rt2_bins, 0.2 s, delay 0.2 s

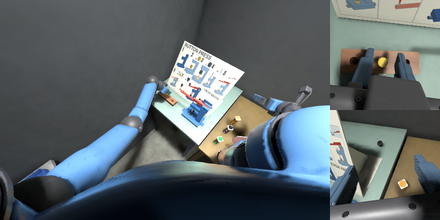R 344 -577 332, 75 -31 -58, -43 -90 -8, 94. L 678 -134 99, 27 -50 -82, -88 -48 0, 38. Base. Camera 97 -12 800, 50 -9 -86, -17 -99 0

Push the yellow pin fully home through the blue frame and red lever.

0 128 128 128 128 128 128 0 128 128 118 128 128 128 153 128 128 128
